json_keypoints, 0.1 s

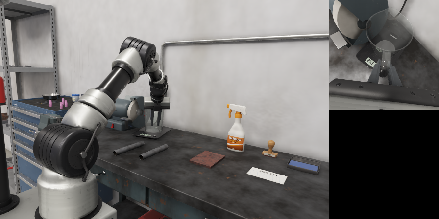R 690 272 88, 35 34 -87, 70 -72 0, 22. Camera -264 -502 397, 79 59 -19, 60 -80 3
{"arm": {"points": [647.3, 231.5, 192.4, 675.0, 287.3, 87.8, 704.0, 257.3, 87.8]}}

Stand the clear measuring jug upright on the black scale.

{"arm": {"points": [647.2, 231.4, 192.3, 661.7, 301.0, 87.7, 717.2, 243.7, 87.7]}}
